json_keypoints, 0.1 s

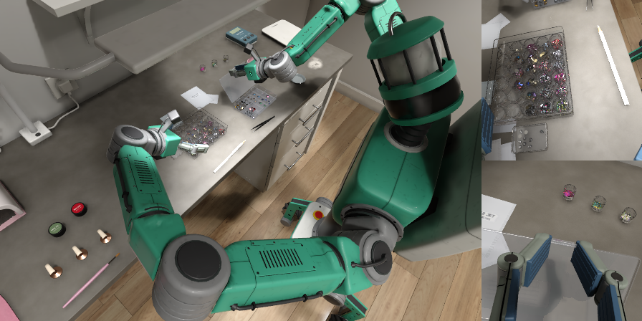R 621 -161 100, 87 -9 -49, -11 -99 0, 22. L 542 208 128, -8 -82 -57, -100 10 0, 116. Base. Camera 164 592 749, 27 -52 -81, -84 -53 6
{"right": {"points": [516.8, -149.7, 158.9, 623.0, -139.8, 100.0, 618.5, -181.5, 99.8]}, "left": {"points": [551.7, 305.6, 196.9, 474.8, 214.2, 128.1, 609.9, 201.1, 128.5]}, "base": [0.0, 0.0, 0.000]}

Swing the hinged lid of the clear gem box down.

{"right": {"points": [512.2, -149.1, 157.5, 619.8, -144.4, 102.1, 616.3, -176.6, 102.0]}, "base": [0.0, -0.2, 0.000]}
